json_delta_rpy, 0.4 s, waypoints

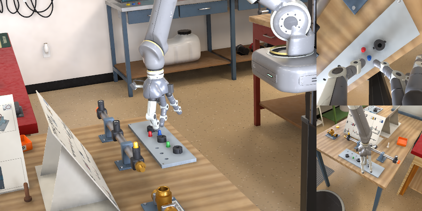R 456 -243 60, 0 0 -100, -61 -79 0, 20, tips 0 -22 176, 30 125 157, 0 20 178, -30 118 163. Base. Camera 786 1535 735, -17 -93 -32, -98 21 -7

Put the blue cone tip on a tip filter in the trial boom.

{"arm": {"position": {"x": 0.7, "y": -0.5, "z": -22.6}, "thumb": {"thumb_x": 0.0, "thumb_y": -0.1, "thumb_z": 0.0}, "index": {"index_x": 0.0, "index_y": 0.0, "index_z": 0.1}, "middle": {"middle_x": 0.0, "middle_y": -0.6, "middle_z": 0.0}, "ring": {"ring_x": 0.0, "ring_y": 6.3, "ring_z": -5.4}}, "base": {"forward": 0.3, "left": 0.0, "turn_left": 0.0}}
